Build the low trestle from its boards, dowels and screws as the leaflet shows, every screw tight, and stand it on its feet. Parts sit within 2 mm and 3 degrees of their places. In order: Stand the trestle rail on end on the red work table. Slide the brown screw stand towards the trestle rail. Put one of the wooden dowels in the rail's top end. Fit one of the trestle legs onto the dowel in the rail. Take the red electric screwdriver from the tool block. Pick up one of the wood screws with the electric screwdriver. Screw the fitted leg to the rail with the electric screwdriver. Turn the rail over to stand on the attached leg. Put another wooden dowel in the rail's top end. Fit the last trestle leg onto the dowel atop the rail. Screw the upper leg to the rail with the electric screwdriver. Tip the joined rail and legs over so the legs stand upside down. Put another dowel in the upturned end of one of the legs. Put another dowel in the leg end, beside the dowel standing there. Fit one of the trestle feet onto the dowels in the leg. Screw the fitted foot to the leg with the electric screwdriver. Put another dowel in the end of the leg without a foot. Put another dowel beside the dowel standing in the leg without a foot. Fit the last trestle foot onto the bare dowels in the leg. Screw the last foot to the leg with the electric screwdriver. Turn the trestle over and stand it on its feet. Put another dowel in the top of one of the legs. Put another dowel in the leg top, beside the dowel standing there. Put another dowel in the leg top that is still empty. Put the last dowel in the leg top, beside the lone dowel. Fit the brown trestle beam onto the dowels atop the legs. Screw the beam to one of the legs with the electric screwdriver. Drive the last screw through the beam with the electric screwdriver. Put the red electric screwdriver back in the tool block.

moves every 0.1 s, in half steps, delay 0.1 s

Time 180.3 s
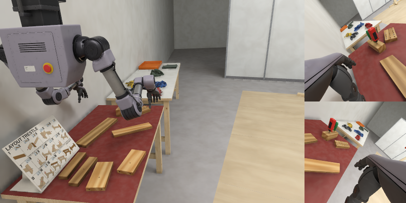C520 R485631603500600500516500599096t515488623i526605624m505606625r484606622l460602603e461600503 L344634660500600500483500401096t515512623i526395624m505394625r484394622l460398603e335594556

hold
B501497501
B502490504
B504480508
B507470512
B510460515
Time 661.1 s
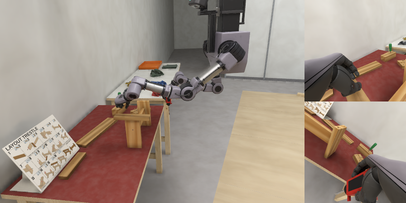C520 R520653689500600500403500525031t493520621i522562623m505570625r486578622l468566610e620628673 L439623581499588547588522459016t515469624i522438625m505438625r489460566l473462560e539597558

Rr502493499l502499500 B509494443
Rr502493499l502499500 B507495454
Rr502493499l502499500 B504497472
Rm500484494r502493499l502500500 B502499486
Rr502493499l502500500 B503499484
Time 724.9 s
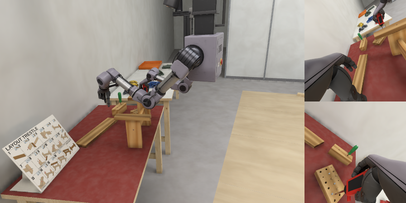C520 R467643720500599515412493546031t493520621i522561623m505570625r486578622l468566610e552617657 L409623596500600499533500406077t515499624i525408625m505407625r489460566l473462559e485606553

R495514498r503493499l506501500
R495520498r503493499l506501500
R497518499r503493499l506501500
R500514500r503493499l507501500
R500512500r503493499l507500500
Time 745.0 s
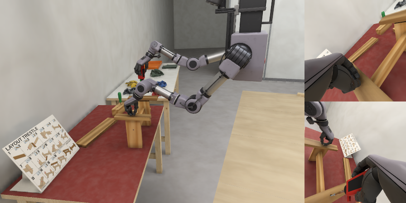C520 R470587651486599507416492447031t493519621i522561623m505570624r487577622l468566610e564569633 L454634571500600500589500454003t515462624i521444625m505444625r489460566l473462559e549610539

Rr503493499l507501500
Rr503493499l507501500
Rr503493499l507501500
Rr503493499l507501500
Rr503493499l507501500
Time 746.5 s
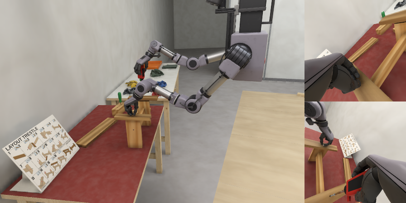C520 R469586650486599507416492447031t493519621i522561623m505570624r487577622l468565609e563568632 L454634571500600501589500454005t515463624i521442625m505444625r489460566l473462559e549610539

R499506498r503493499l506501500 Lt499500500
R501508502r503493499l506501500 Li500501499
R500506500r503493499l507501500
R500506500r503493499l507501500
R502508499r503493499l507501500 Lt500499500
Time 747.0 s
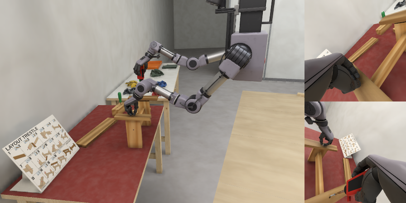C520 R468587650486599507416492447031t493519621i522561623m505570624r487577622l468565610e563568632 L454634571500600501589500454005t515464624i521444625m505444625r489460566l473462559e549610539

Rr503493499l506501500 Li500500501
Rr503493499l506501500
Rr503493499l506501500
Rr503493499l506501500
R502506499r503493499l506501500
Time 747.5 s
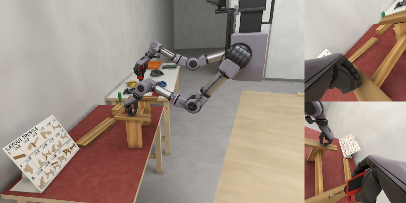C520 R468587650485599508416491447031t492519621i522561623m505570624r486577622l468565610e563569632 L454634571501600500589500454005t515464625i521444626m505444625r489460566l473462559e549610539

Rr503493499l506501499
Rt520548484r503493499l506501499 Lt501498500i500499500
Rr503493499l506501500
Rr503493499l506501500 Lt501498499
R502500499r503493499l506501500
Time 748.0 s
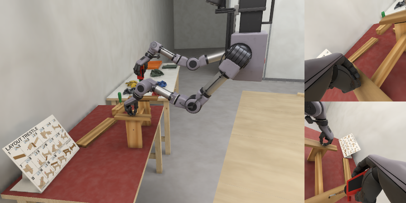C520 R468587650485599508416491446031t493519621i522561623m505570624r487577622l468565609e563569632 L454634571501600500589500454005t515463625i521443625m505444625r489460566l473462559e549610539

R502490499r503493499l506501500
R502488499r503493499l506502500
R500488500t519548483r503493499l506501500 Lt499501501
R504494501r503493499l506501500
R510496498r503493499l507501500
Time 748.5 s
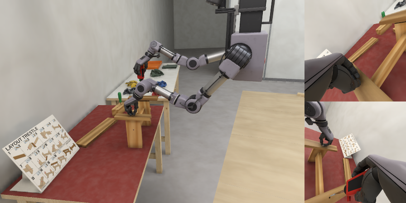C520 R468586649486599507416492447031t493519621i522561623m505570624r487577622l468566610e563567632 L454634571500600500589500454003t515462624i521443625m505444625r489460566l473462559e549610539

R510500498r503493499l506501500 Lt500501500
R506504498r503493499l507501500
R502506499r503493499l507501500 Li500501500
R500506500r503493499l507501500
R498506501r503493499l507501500 Lt500501500
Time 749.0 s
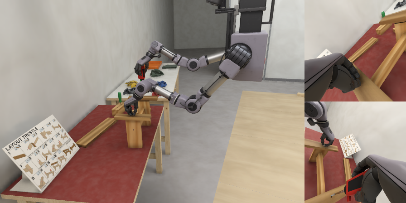C520 R470587649486599507416492447031t493519621i522561623m505570624r487577622l468565610e564570631 L454634571500600500589500454004t515462624i521443625m505444625r489460566l473462559e549610539

R500506500r503493499l507501500
R502508499r503493499l507501500
R502506499r503493499l507501499
Rr503493499l507501499 Li500499500
Rr503493499l506502500 Lt500499500
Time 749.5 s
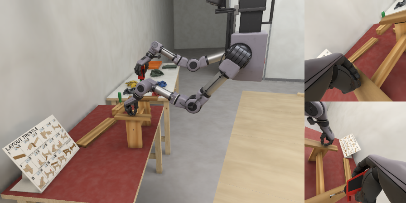C520 R470587649485599508416492447031t493519621i522561623m505570624r487577622l468565610e564570631 L454634571500600501589500454004t515463624i521444625m505444625r489460566l473462559e549610539

R502506499r503493499l506502500
Rr503493499l506502500 Li500499500
Rr503493499l507501500
Rr503493499l507501500
Rr503493499l507501500 Lm500499500
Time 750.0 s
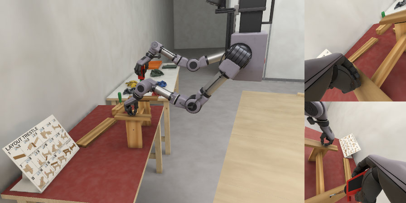C520 R470587649485599508416492447031t493519621i522561623m505570624r487577622l468566610e564570631 L454634571500600500589500454004t515463624i521443625m505444625r489460566l473462559e549610539

Rr503493499l507501500
R502500499r503493499l507501500
R502492499r503493499l507501500
R502488499r503493499l507501500
R500488500r503493499l507501500 Li500501500m500501500
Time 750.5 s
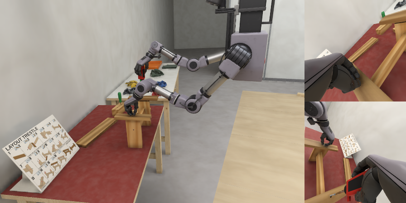C520 R470587649486599508416492447031t493519621i522561623m505570624r487577622l468565610e564570631 L454634571500600500589500454004t515462624i521443625m505443625r489460566l473462559e549610539

R499492504t518548483r503493499l507501500
R502496510r503493499l507501500
R504500511r503493499l507501499
R502504506r503493499l507501499
R500506500r503493499l506502500
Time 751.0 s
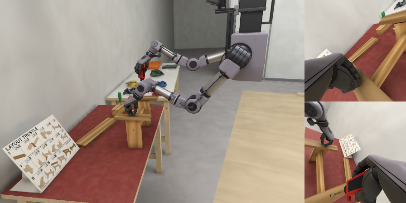C520 R470586651486599507416492447031t493519621i522561623m505569624r487577622l468565610e564569632 L454634571500600500589500454004t515462624i521444625m505444625r489460566l473462559e549610539

R499506498r503493499l506502500
R500506500r503493499l506502500
R500506500r503493499l507501500
Rr503493499l507501500 Lt500501500
Rr503493499l507501500
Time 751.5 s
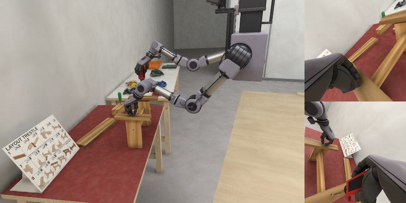C520 R470587651486599507416492447031t492519621i522561623m505569624r487577622l468566610e564570632 L454634571500600501589500454004t515462624i521444625m505444625r489460566l473462559e549610539

Rt519548484r503493499l507501500
Rr503493499l507501500
Rr503493499l507501500
Rr503493499l507501500
Rr503493499l507501500
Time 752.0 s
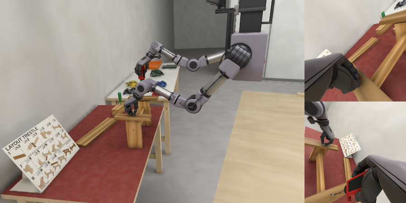C520 R470587651486599508416492447031t493519621i522561623m505570624r487577622l468565610e564570632 L454634571500600501589500454004t515463624i521444625m505444625r489460566l473462559e549610539

R502498499r503493499l507501500 Lm500499500
R502488499r503493499l506501499 Li500499500
R500484500r503493499l506501499
Rr503493499l506501500
R496494501r503493499l506502500
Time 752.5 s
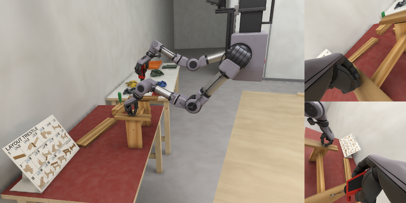C520 R470586651486599507416492447031t493519621i522561623m505570624r487577622l468565609e564570632 L454634571500600501589500454004t515463624i521444625m505443625r489460566l473462559e549610539

R492496503r503493499l506501500
R491498503r503493499l506501500 Lt500500501
R494504502r503493499l506501500
R497506499r503493499l506501500
R500508500r503493499l506501500 Lt500502500
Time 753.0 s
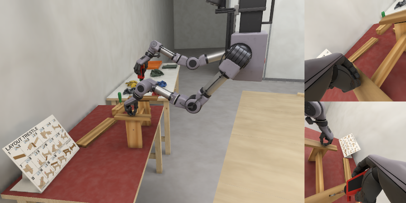C520 R469586651486599507416492447031t493519621i522561623m505570624r487577622l468565610e563568633 L454634571500600500589500454003t515461625i521443625m505443625r489460566l473462559e549610539

R500506500r503493499l506501500
R500506500r503493499l506501500
Rr503493499l507501500
Rr503493499l507501500
Rr503493499l507501500
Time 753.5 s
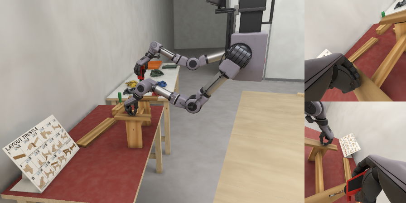C520 R469587651486599507416492447031t493519621i522561623m505570624r487577622l468565610e563568633 L454634571500600500589500454004t515463624i521443625m505443625r489460566l473462559e549610539

Rr503493499l506501500
Rr503493499l506501500
Rr503493499l506501500
Rr503493499l507501499
R502492499r503493499l507501499
R503474497r503493499l506501500
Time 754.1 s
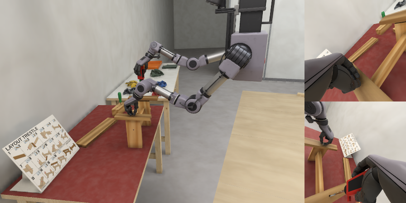C520 R469588651485599508416492447031t493519621i522561623m505570624r487577622l468565610e564568633 L454634571501600500589500454005t515463624i521443625m505443625r489460566l473462559e549610539

R502462495r503493499l506502500
R502462495r503493499l506501500
R501478497r503493499l506501500
R502490499r503493499l506501500 Li500501500
Rr503493499l506501500 Lt500502501
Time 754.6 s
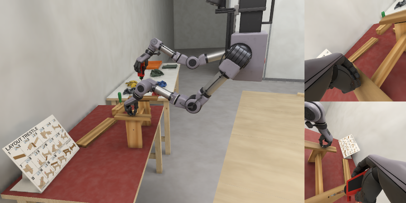C520 R469581650486599507416492447031t493519621i522561623m505570624r487577622l468565610e563566632 L454634571500600500589500454004t515462624i521443625m505443625r489460566l473462559e549610539

Rr503493499l506501500
Rr503493499l506501500
Rr503493499l506501500
Rr503493499l506501500
Rr503493499l506501500
Rr503493499l507501500 Li500499500
R500500500r503493499l507501500
R500506500r503493499l507501500
R500516500r503493499l507501500 L502504499
R500522500500498500500r503493499l507501499 L502506499
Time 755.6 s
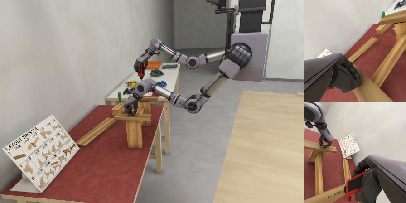C520 R469582650486599507416492447031t493519621i522561623m505570624r487577622l468565610e563566632 L454634571500600500589500454004t515462625i521443625m505443625r489460566l473462559e549610539

R500522500r503493499l507501499 L503506501499500503500
R501520502r503493499l506501500 Lt499503500
R503514501r503493499l506502500 L504508501
R500508500r503493499l506501500
Rr503493499l506501500
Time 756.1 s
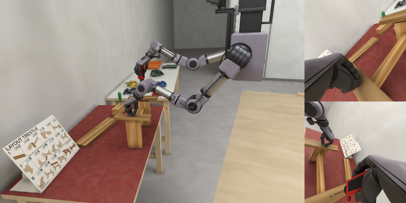C520 R470587650486599507416492446031t493519621i522561623m505570624r487577622l468565610e564569632 L454634571499600500589501454004t515462624i521443625m505443625r489460566l473462559e550611539

R500500500r503493499l506501500 Lt500503501
Rr503493499l506501500
Rr503493499l506501500 Li500501500
Rr503493499l506501500
R500502500r503493499l506501500 Lt500504501
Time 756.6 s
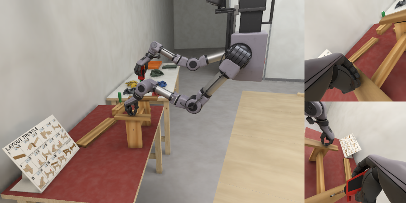C520 R469588650486599507416492446031t493519621i522561623m505570624r487577622l468565610e564569632 L454634571499600500589501454004t515462624i521443625m505443625r489460566l473462559e550611539

R500508500r503493499l507501500
R500512500r503493499l507501500
R500514500r503493499l507501500
R498514501r503493499l507501500
R499514503r503493499l507501500
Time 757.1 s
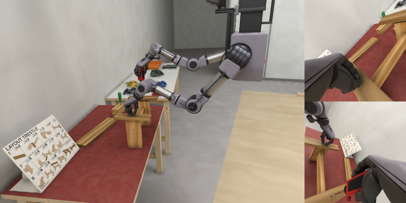C520 R469590650486599507416492446031t493519621i522561623m505570624r487577622l468565610e564570632 L454634571499600500589501454004t515462624i521444625m505443625r489460566l473462559e550611539

R499512503r503493499l507501499
R498514501r503493499l507501499 Li500499500
R498514501r503493499l506501500
R498514501r503493499l506502500
R499514503r503493499l506501500 Li500500501
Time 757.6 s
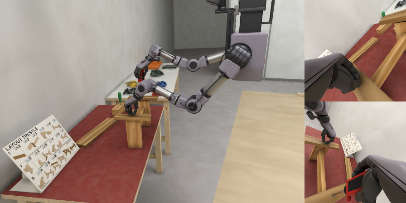C520 R469594651486599507416492446031t493519621i522561623m505569624r487577622l468565609e564571632 L454634571499600500589501454004t515462624i521444625m505443625r489460566l473462559e550611539

R498516501r503493499l507501500 Lt500505502
R498514501r503493499l507501500
R498512501r503493499l507501500 Li500499500
R498518501r503493499l507500500
R498522501r503493499l507500500
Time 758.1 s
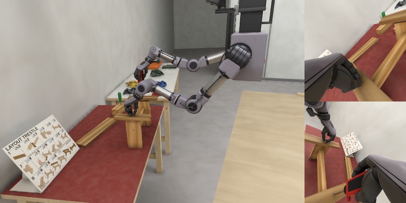C520 R468597651486599507416492446031t493519621i522561622m505569624r487577622l468566610e564571632 L454634571499600500589501454005t515463625i521444626m505443625r489460566l473462559e550611539

R501528502r503493499l507500500
R501532502501500502500t520549484r503494499l507500500
R503534501t526550481i499486495m500488496 Lt501503500
R504536501
R504538501
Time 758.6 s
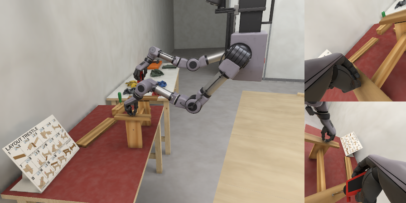C520 R467597651486599507416492446031t492518621i522560622m505569624r487577621l468567610e564570632 L454634571499600500589501454006t515464625i521443626m505443625r489460566l473462559e550611539

Lt501502500
R504538501
R504540501 Lt501501500
hold
Lt500500501
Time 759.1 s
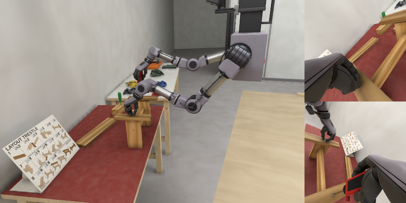C520 R467598651486599508416493446032t495519621i522561623m505569624r487577621l468566610e564570633 L454634571499600500589501454006t515465624i521443626m505443625r489460566l473462559e550611539

R506540500 Li500500499
Lt500499500
R504540501
hold
R504540501 Li500500501
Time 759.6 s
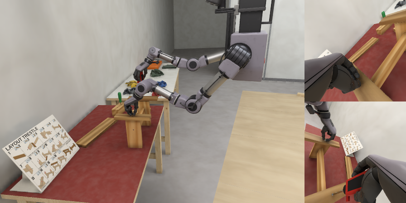C520 R467598651486599508416493446032t495519621i522561623m505569624r487577621l468566610e564570633 L454634571499600500589501454005t515464624i521444625m505443625r489460566l473462559e550611539

Lt501499500
hold
R504540501
hold
hold
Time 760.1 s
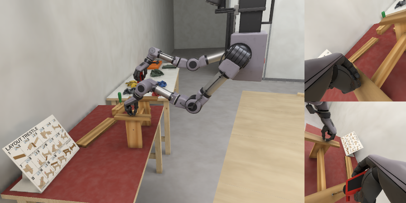C520 R467598651487599508417493445032t495519621i522561623m505569624r487577621l468566610e564570633 L454634571499600500589501454005t515464624i521443626m505443625r489460566l473462559e550611539

R506540500 Lt501498500
R504540501
R504540501
R504540501
hold
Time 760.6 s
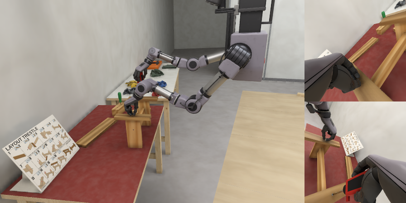C520 R467599651487599508417493445032t495518621i522561623m505569624r487576621l468566610e564570633 L454634571499600500589501454005t515463625i521443626m505443625r489460566l473462559e550611539

R504540501
R504540501
R504540501
hold
hold
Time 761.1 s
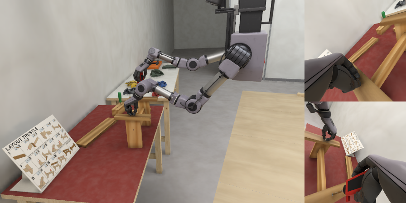C520 R466599651487599508417493445032t495518621i522561623m505569624r487576621l468566610e564570633 L454634571499600500589501454005t515463625i521443626m505443625r489460566l473462559e550611539

hold
hold
hold
Lt500498499
R504538501
